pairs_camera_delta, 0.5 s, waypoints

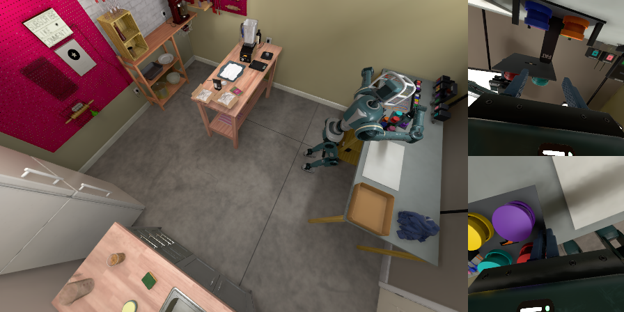R 1587 -307 1512, 3 43 90, -66 69 -30, 4. L 1564 -459 1634, 76 57 -30, 64 -70 31, 68. Base. Camera 1476, -4 -42 -91

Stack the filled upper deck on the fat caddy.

R: position x=+19 y=-33 z=+25 rotation rx=+0.6 ry=+0.6 rz=-0.4 grip=-4 | L: position x=+0 y=+0 z=+0 rotation rx=+0.0 ry=+0.1 rz=+0.0 | base forward=+0 left=+0 turn_left=+0.0
